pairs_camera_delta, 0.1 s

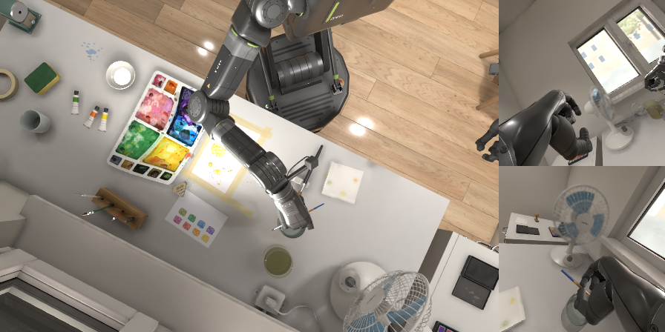R 159 134 948, 36 18 92, 32 90 -31, 0, tips 18 37 106, 19 52 108, 6 44 67, -10 42 60, -22 40 55. L 565 -25 833, -42 71 57, 26 -51 82, 15, tips 17 -26 106, 17 -68 108, 6 -44 75, -10 -40 66, -22 -39 59. Camera 1149, 0 -8 -100

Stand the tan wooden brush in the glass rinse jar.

R: position x=-2 y=+34 z=-18 rotation rx=+2.3 ry=+6.8 rz=+6.2 grip=+1 thumb thumb_x=+0 thumb_y=+2 thumb_z=-1 index index_x=+0 index_y=-2 index_z=-1 middle middle_x=+0 middle_y=+0 middle_z=+0 ring ring_x=+0 ring_y=+0 ring_z=+0 little little_x=+0 little_y=+0 little_z=+0 | L: position x=+0 y=+0 z=+0 grip=+1 thumb thumb_x=+0 thumb_y=-1 thumb_z=+0 index index_x=+0 index_y=+0 index_z=+0 middle middle_x=+0 middle_y=+0 middle_z=-1 ring ring_x=+0 ring_y=+0 ring_z=-1 little little_x=+0 little_y=+0 little_z=+0
